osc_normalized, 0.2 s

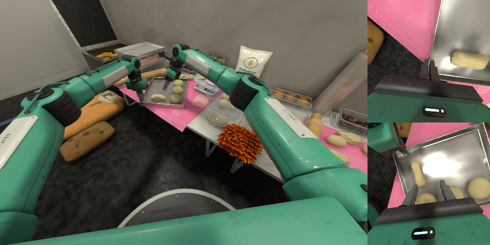R 816 12 93, 17 43 -89, 94 -33 2, 58. L 795 174 26, 0 -1 -100, -21 -98 1, 4. Camera 134 -9 471, 69 -8 -72, -12 -99 0

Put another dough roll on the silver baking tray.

[0.074, -0.289, 0.038, 0.054, -0.036, -0.135, -0.11, 0.000, 0.000, 0.000, 0.000, 0.000, 0.000, 1.00]
